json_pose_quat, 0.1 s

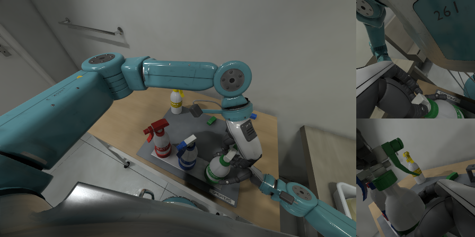R 287 -111 931, -21 93 -31, 98 22 0, 79, tips 15 -1 125, 21 93 125, 4 93 125. L 278 -108 1062, 0 2 -100, 70 71 1, 15, tips 14 -27 125, 20 -59 124, 3 -56 126. Base. Camera 128 15 1398, 61 12 -78, 20 -98 0
{"right": {"position": [0.287, -0.111, 0.931], "rotation": [0.459, -0.505, -0.633, -0.366], "gripper": 0.079, "thumb": [0.015, -0.001, 0.125], "index": [0.021, 0.093, 0.125], "middle": [0.004, 0.093, 0.125]}, "left": {"position": [0.278, -0.108, 1.062], "rotation": [0.004, -0.380, -0.925, -0.007], "gripper": 0.015, "thumb": [0.014, -0.027, 0.125], "index": [0.020, -0.059, 0.124], "middle": [0.003, -0.056, 0.126]}, "base": [0.000, 0.000, 0.000]}

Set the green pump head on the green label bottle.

{"right": {"position": [0.287, -0.111, 0.930], "gripper": 0.072, "thumb": [0.015, 0.002, 0.125], "index": [0.021, 0.088, 0.125], "middle": [0.004, 0.088, 0.125]}, "left": {"position": [0.276, -0.106, 1.061], "rotation": [0.007, -0.376, -0.927, -0.004], "gripper": 0.017, "index": [0.020, -0.062, 0.124], "middle": [0.003, -0.058, 0.126]}}
